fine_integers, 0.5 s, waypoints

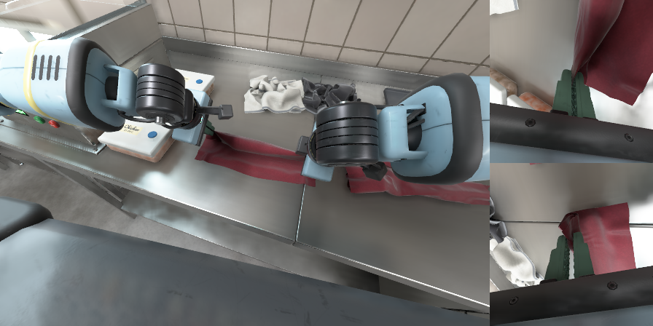R 488 -90 49, 53 -5 -85, -84 10 -53, 7. L 526 182 48, 53 -6 -85, -84 10 -53, 3. Base. Head 12 54. Camera 195 15 393, 57 12 -81, 20 -98 0
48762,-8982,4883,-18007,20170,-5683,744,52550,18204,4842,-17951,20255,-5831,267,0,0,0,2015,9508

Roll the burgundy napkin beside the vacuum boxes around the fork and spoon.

46416,-8651,3215,-16937,18926,-7297,485,50264,18503,3193,-16812,18977,-7503,187,4,3,2,2021,9497
